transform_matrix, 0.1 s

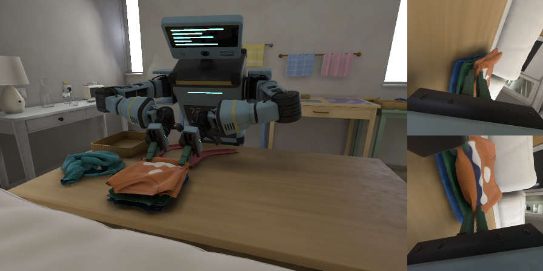R 588 -74 61, 84 10 -53, 53 -1 85, 7. L 591 49 60, 85 -5 -52, 53 1 85, 7. Base. Camera 1244 322 354, -92 -28 -27, -29 96 0
right matrix: -0.082 0.531 0.843 0.588 0.995 -0.006 0.101 -0.074 0.059 0.847 -0.528 0.061; gripper: 0.007
left matrix: 0.041 0.526 0.850 0.591 0.999 0.009 -0.054 0.049 -0.036 0.851 -0.525 0.060; gripper: 0.007
base: 0.000 0.000 0.000

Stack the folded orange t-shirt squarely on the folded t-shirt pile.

right matrix: -0.081 0.530 0.844 0.588 0.995 -0.004 0.098 -0.073 0.055 0.848 -0.527 0.059; gripper: 0.005
left matrix: 0.040 0.529 0.848 0.592 0.999 0.008 -0.052 0.049 -0.034 0.849 -0.528 0.057; gripper: 0.005
